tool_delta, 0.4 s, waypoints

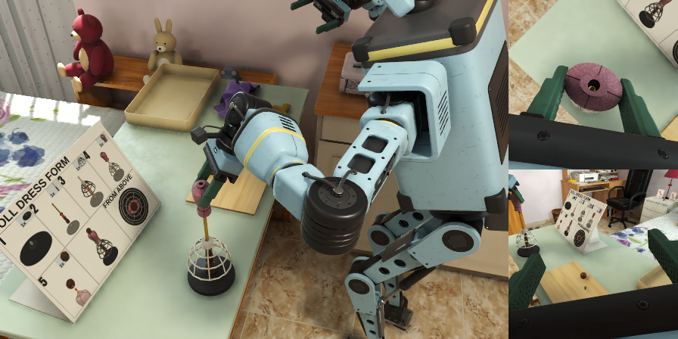R 146 642 1409, -81 7 -58, -58 -27 77, 110. L -125 747 779, -51 82 -25, -30 10 95, 53. Base. Camera 1040, -1 66 75, 100 2 0

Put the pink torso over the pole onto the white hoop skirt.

R500500500 L497501506500500500492 B500500500
